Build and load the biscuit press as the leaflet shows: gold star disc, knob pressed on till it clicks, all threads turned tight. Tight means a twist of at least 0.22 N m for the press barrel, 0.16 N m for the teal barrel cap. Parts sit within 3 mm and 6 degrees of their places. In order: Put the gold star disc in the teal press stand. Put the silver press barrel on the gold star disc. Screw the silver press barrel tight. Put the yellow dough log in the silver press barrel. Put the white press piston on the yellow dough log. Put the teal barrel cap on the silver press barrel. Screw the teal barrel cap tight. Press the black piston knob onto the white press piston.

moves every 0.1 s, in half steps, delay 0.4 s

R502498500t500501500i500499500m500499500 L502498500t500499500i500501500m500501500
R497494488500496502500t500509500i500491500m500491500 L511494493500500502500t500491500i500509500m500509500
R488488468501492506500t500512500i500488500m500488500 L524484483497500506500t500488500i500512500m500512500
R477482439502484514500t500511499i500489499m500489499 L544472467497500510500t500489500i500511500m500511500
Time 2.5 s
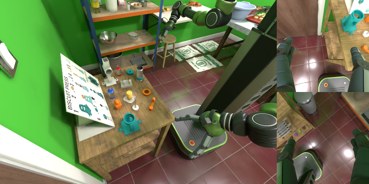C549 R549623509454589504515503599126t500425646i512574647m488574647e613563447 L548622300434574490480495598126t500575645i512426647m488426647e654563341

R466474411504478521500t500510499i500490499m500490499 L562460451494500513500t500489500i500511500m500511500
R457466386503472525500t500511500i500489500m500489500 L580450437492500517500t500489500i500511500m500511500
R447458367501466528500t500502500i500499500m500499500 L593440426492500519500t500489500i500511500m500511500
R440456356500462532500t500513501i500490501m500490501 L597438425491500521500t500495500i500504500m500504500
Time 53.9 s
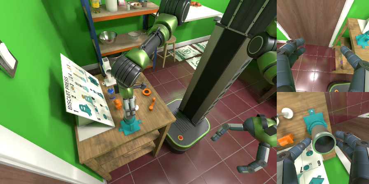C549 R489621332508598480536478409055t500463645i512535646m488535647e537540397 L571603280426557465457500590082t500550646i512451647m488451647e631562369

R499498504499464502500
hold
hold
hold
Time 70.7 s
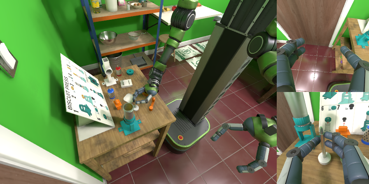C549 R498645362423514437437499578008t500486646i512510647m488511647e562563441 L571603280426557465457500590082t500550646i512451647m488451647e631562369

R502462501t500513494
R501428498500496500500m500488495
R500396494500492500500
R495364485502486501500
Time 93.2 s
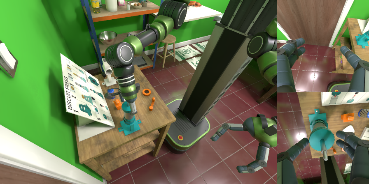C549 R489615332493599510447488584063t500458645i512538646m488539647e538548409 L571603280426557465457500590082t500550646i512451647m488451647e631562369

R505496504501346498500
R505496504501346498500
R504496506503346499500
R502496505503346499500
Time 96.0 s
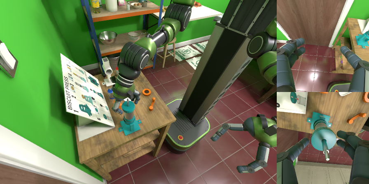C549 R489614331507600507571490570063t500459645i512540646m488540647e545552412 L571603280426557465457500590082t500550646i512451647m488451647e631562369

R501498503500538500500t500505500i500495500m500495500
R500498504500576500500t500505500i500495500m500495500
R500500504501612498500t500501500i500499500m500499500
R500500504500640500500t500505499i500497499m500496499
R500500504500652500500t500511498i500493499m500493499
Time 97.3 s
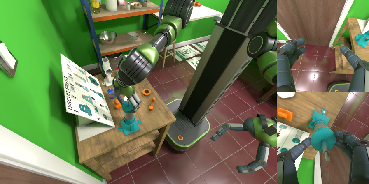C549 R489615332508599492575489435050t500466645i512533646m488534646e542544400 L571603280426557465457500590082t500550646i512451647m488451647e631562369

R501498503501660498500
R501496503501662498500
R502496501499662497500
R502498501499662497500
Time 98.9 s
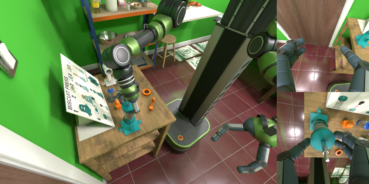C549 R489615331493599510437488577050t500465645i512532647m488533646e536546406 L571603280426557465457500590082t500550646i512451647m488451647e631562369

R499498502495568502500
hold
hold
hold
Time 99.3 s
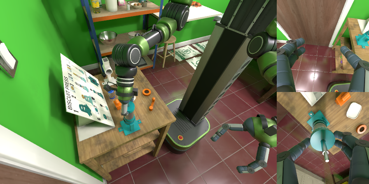C549 R489615332503599512522488597050t500465645i512532647m488533646e542551412 L571603280426557465457500590082t500550646i512451647m488451647e631562369

hold
hold
R500498500500496500500t500511499i500493499m500493499
R502498501500484500500t500503500i500498500m500498500
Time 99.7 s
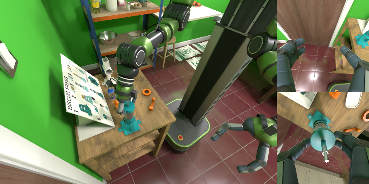C549 R489615332504599509543490590050t500465645i512532647m488533646e544552413 L571603280426557465457500590082t500550646i512451647m488451647e631562369

R502498501500458500500t500499500i500501500m500501500
R503498503500426500500t500497500i500501500m500502500
R503498503500392500500t500497500i500503500m500503500
R503498503500368500500t500496500i500504500m500504500
R504498501498354499500t500496500i500505500m500504500
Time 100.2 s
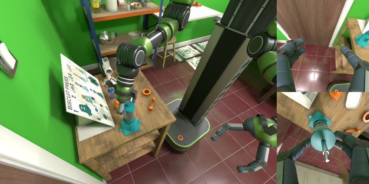C549 R489615331504599510539490591052t500465645i512534647m488534647e544552412 L571603280426557465457500590082t500550646i512451647m488451647e631562369

R502498501498346499500t500497500
R503496499498344499500t500499500
R504496500498342499500
R504496501499344497500
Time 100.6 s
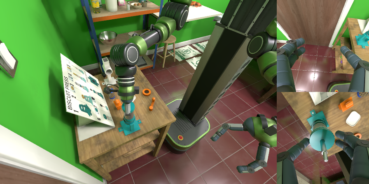C549 R489615332498599512485488598059t500460645i512537647m488537647e541550411 L571603280426557465457500590082t500550646i512451647m488451647e631562369

R503496503499344497500
R505496504501344496500
R505496504501344496500
R504496506501344498500
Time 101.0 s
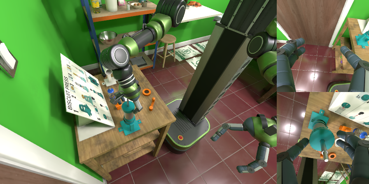C549 R489615332489599506417488554063t500459645i512539647m488539647e535544405 L571603280426557465457500590082t500550646i512451647m488451647e631562369

R502496505501344498500
R502496505503344499500
R502496505503344499500
R502498507503342499500
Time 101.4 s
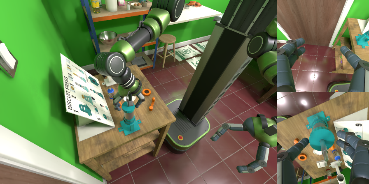C549 R489615332488599497404488474063t500459645i512539647m488539647e530535396 L571603280426557465457500590082t500550646i512451647m488451647e631562369

R502498505503342499500
R500498506504344501500
R500496504504344501500
R498496506503344503500
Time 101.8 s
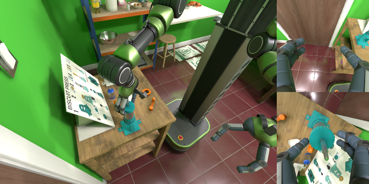C549 R489615332495599489455488411063t500459645i512539647m488539647e530530390 L571603280426557465457500590082t500550646i512451647m488451647e631562369

R499498504501346503500
R500498506501368503500
R500498506501396503500
R500498504501434503500
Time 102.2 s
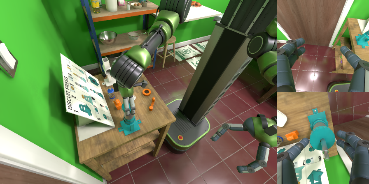C549 R489615331504599489536488408063t500459645i512539647m488539647e536536392 L571603280426557465457500590082t500550646i512451647m488451647e631562369

R499498504501464503500
R499498502
hold
hold
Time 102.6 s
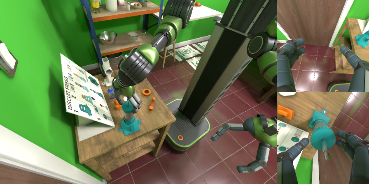C549 R489615332509599495587489452063t500459645i512539647m488539647e542544400 L571603280426557465457500590082t500550646i512451647m488451647e631562369

hold
hold
hold
R501498503500502500500t500509501i500495500m500495500
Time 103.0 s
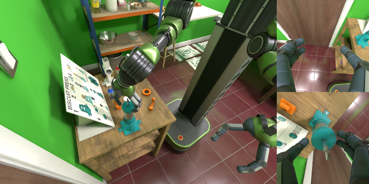C549 R489615332509600496592490461063t500459645i512539647m488539647e543545401 L571603280426557465457500590082t500550646i512451647m488451647e631562369

R501498503500506500500t500510501
R501498503500520500500t500505500i500495500m500495500
R501500503498540499500i500499500m500495500
R503500503498578499500t500505499i500497500m500497500
R502500505498614499500t500511498i500493499m500494499
R502498505501642498500t500516496i500490498m500491498
R503498503501656498500
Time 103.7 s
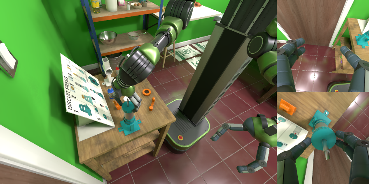C549 R489615332509600496591490460054t500465646i512536647m488536647e543545401 L571603280426557465457500590082t500550646i512451647m488451647e631562369

R505498504501662498500t500515497i500490498m500491498
R506496502503664499500
R506496502503664499500m500491499
R504496501501664498500
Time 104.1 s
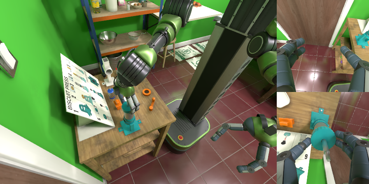C549 R489615332506599490558489420051t500466645i512535647m488534646e539540396 L571603280426557465457500590082t500550646i512451647m488451647e631562369

R503496499501664498500
R503496499499664497500
R501496498499664497500
R501498498498664499500
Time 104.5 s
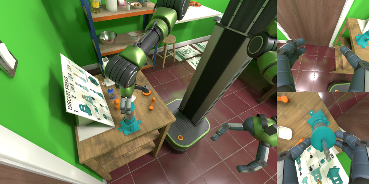C549 R489615332497599489476489404051t500466645i512534646m488534646e532531390 L571603280426557465457500590082t500550646i512451647m488451647e631562369

R501498498496666499500
R499498497496666499500
R498498499496666499500
R496498499496666499500
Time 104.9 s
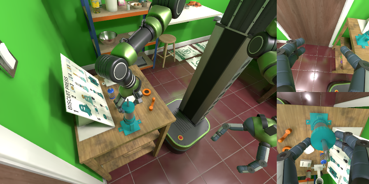C549 R490615332490599495416489447051t500466645i512534646m488534646e529532393 L571603280426557465457500590082t500550646i512451647m488451647e631562369

R496498499496666500500
R496498500496666500500
R495498502497664503500
R495498502497660503500
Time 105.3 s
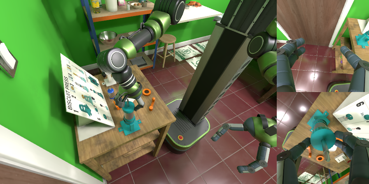C549 R490615332490599506409488541051t500466645i512534646m488533646e533541402 L571603280426557465457500590082t500550646i512451647m488451647e631562369

R495498502495638502500
R497498503495608502500
R497498503497568503500
hold
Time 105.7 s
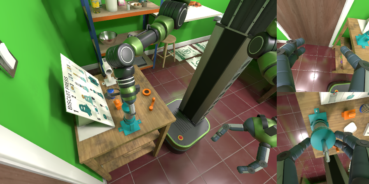C549 R490615331498599512474488596051t500466645i512534646m488533646e539549409 L571603280426557465457500590082t500550646i512451647m488451647e631562369

R499498504499516502500
hold
hold
hold
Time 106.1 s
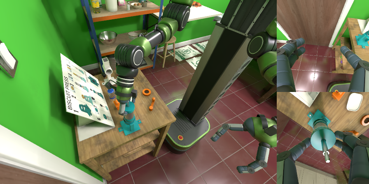C549 R489615331504599510533489594051t500466645i512534646m488533647e544552412 L571603280426557465457500590082t500550646i512451647m488451647e631562369

R499498504499494502500t500511498i500493499m500493499
R499498504499484502500t500504500i500498500m500498500
R500498504501456503500t500499500i500501500m500501500
R500498504502426501500t500498500i500502500m500502500
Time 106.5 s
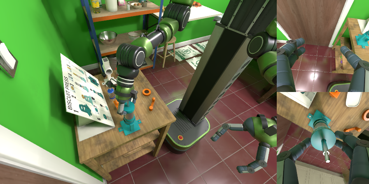C549 R489615331505599509543490590051t500466645i512534646m488534647e544552412 L571603280426557465457500590082t500550646i512451647m488451647e631562369

R501498503502392501500t500497500i500503500m500503500
R503498503500368500500t500497500i500504500m500505500
R504498501498354499500t500496500
R504496501498346499500t500497500
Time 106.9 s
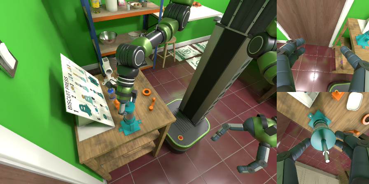C549 R489615331503599510532489594054t500464645i512535647m488535647e544552412 L571603280426557465457500590082t500550646i512451647m488451647e631562369

R504496500496344499500
R504496500499344497500t500499500
R504496501499344497500t500501500
R503496503499344497500t500501500
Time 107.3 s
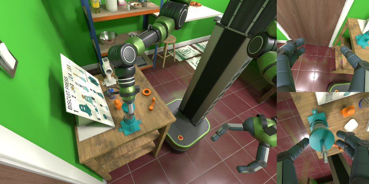C549 R489616332495599511465488593062t500460645i512539647m488539647e540549410 L571603280426557465457500590082t500550646i512451647m488451647e631562369

R503496503501344498500
R505496504501344498500
R505496504503344499500
R504496506503344497500
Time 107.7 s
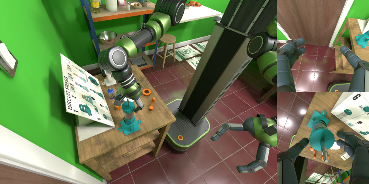C549 R489616332488599504407488536063t500459645i512539647m488540647e533542403 L571603280426557465457500590082t500550646i512451647m488451647e631562369

R502496505503342497500
R502496505503342499500
R502498507503344499500
R502498507502344501500
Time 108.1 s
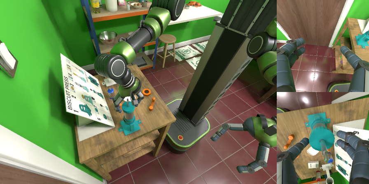C549 R489616332489599494412488455063t500459645i512539647m488540647e529534394 L571603280426557465457500590082t500550646i512451647m488451647e631562369

R500498506502344501500
R500498504504344501500
R499496504504344501500
R499496504503346503500
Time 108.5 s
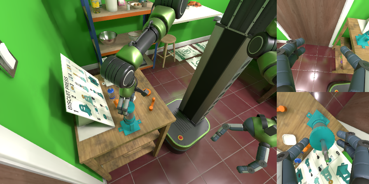C549 R489615332497599489475488404063t500459645i512539647m488540647e531531390 L571603280426557465457500590082t500550646i512451647m488451647e631562369

R498498506503368503500
R498498506501394503500
R500498506501434503500
R500498504499464502500
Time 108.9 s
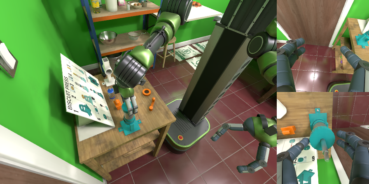C549 R489615331506599490555488417063t500459645i512539647m488540647e538538394 L571603280426557465457500590082t500550646i512451647m488451647e631562369

hold
hold
hold
hold
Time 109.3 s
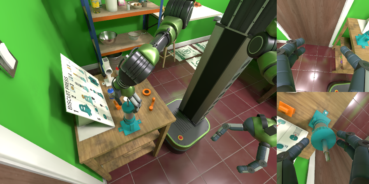C549 R489615332509599496590490458063t500459645i512539647m488540647e542545400 L571603280426557465457500590082t500550646i512451647m488451647e631562369

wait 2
R501498503500502500500t500505500i500495500m500495500
R501498503500506500500
R501498503500520500500t500505500i500495500m500495500
R501498503500538500500t500505500i500495500m500495500
R501500503500572500500t500505500i500500499m500499500
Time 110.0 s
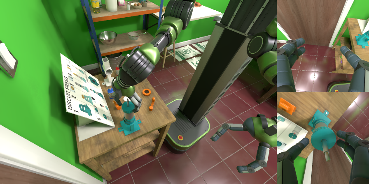C549 R489615332509599496592490461063t500459645i512539647m488540647e543546402 L571603280426557465457500590082t500550646i512451647m488451647e631562369

R502500505501604498500t500505499i500496499m500496499
R502498505500628500500t500511498i500492499m500492499
R502498505500640500500t500516496i500488498m500488498
R503498503500644500500
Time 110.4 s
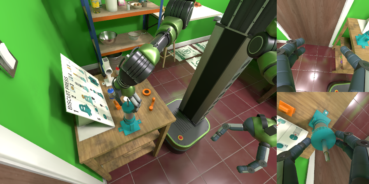C549 R489615332509599495588490454053t500464646i512535647m488535647e543545401 L571603280426557465457500590082t500550646i512451647m488451647e631562369

R503498503501644498500t500516496i500487498m500488498
R503496503501644498500
R504496501501646498500
R504498501501646498500
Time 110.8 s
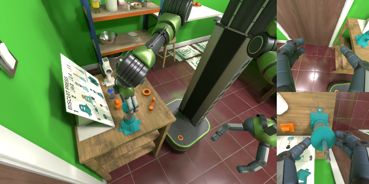C549 R489616332504599490546489412050t500466645i512534646m488534647e538538394 L571603280426557465457500590082t500550646i512451647m488451647e631562369

R504498501501646498500
R502498501499646497500
R502498501498646499500
R502498501498646499500
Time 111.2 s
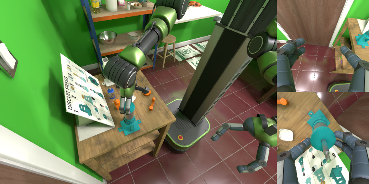C549 R489616332497599489481489403050t500466645i512533646m488533647e531531390 L571603280426557465457500590082t500550646i512451647m488451647e631562369

R500498500498646499500
R501496498496648499500
R501496498496646499500
R500496500496632499500
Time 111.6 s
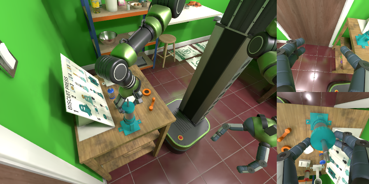C549 R490616332490599496413489453050t500466645i512533646m488533647e529531392 L571603280426557465457500590082t500550646i512451647m488451647e631562369

R498498499496616499500
R498498499496592500500
R500498500497570501500
R496498499497546503500
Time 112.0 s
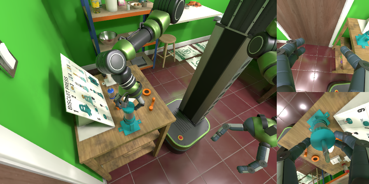C549 R490616332489599504404488527050t500465645i512533646m488533647e532539400 L571603280426557465457500590082t500550646i512451647m488451647e631562369

R496498499
hold
hold
hold
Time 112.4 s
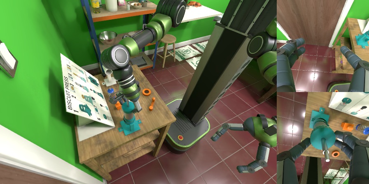C549 R490615332493599508431489572050t500466645i512533647m488532647e536545406 L571603280426557465457500590082t500550646i512451647m488451647e631562369

hold
Rt500508499i500494499m500494499
R499492502t500501500i500499500m500499500
R497474503t500499500i500502500m500501500
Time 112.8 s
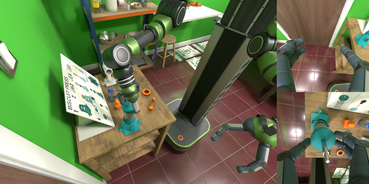C549 R490616331494599508439489578050t500466645i512533647m488533647e536546407 L571603280426557465457500590082t500550646i512451647m488451647e631562369

R490452503497502501500t500498500i500503500m500503500
R467428509494498504500t500497500i500504500m500504500
R438414517488496508500t500494500i500507500m500507500
R406406529484492513500t500495500
R381404539480490518500
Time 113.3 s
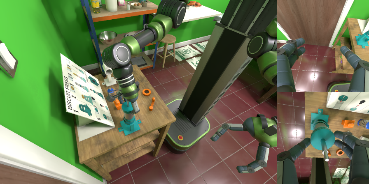C549 R489614331493599508439489579053t500464645i512534647m488534647e536546407 L571603280426557465457500590082t500550646i512451647m488451647e631562369

R367408549479488522500
R360410555479488526500
R361412564479488528500t500499501
R365412569481488529500
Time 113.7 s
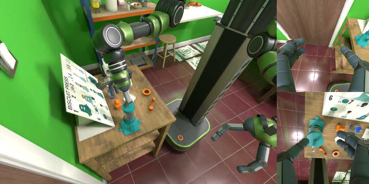C549 R479601333488599502438491578064t500459645i512540647m488540647e534546409 L571603280426557465457500590082t500550646i512451647m488451647e631562369

R369410577481488529500
R373410583482488532500
R377410591484488532500
R383412597486486533500
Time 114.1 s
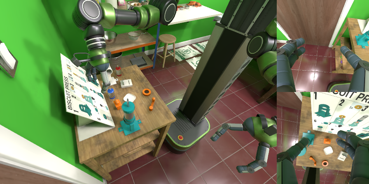C549 R460589340477597491434492575066t500458645i512541647m488541647e527544413 L571603280426557465457500590082t500550646i512451647m488451647e631562369

R389422610488486532500
R396436625491486531500
R411464642494486528500
R426490654496486522500
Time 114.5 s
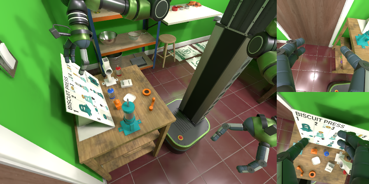C549 R437573354461590478431488571067t500457646i512541647m488541647e520543419 L571603280426557465457500590082t500550646i512451647m488451647e631562369

R447526660496486516500
R469554657497486507500
R493582651496486500500
R513598643496488494500
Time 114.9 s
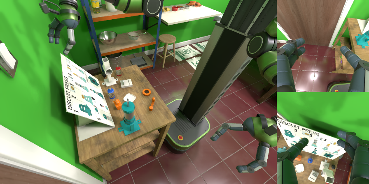C549 R420564373450581470428480566067t500457646i512541647m488541647e514541428 L571603280426557465457500590082t500550646i512451647m488451647e631562369

R531608635495488492500
R545612632491488490500
R555612627488490491500
R567610623485490490500
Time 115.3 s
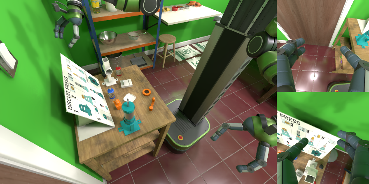C549 R415572397449578464424478561067t500457646i512541647m488541647e513543439 L571603280426557465457500590082t500550646i512451647m488451647e631562369

R577608619482492491500
R585606611478492492500
R587602599476494495500
R583596580476496495500
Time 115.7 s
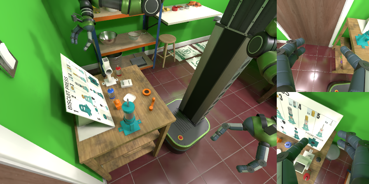C549 R421590417455579457419485557067t500457646i512541647m488541647e517547449 L571603280426557465457500590082t500550646i512451647m488451647e631562369

R563586553482498497500
R543572529487498500500
R524548511
R511526504
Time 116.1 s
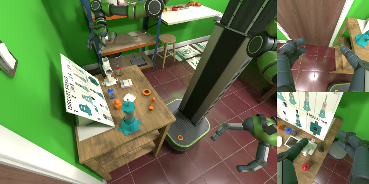C549 R434607434460574446416495554067t500457646i512541647m488541647e524551457 L571603280426557465457500590082t500550646i512451647m488451647e631562369

hold
hold
hold
R503498499
